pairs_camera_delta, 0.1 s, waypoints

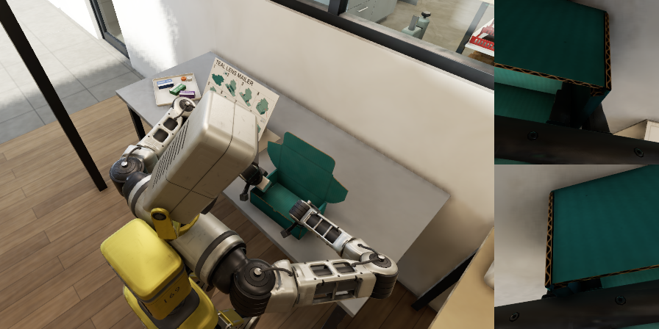R 233 222 1134, 31 36 88, -72 -51 47, 9. L 69 89 1233, 34 34 88, -72 -51 47, 13. Base. Camera 1791, 0 -67 -74

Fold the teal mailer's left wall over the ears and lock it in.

R: position x=+2 y=+6 z=+7 rotation rx=+1.0 ry=+0.9 rz=+0.4 grip=-9 | L: position x=+0 y=+2 z=+3 rotation rx=+0.1 ry=-0.5 rz=+0.7 grip=-8 | base forward=+0 left=+0 turn_left=+0.0
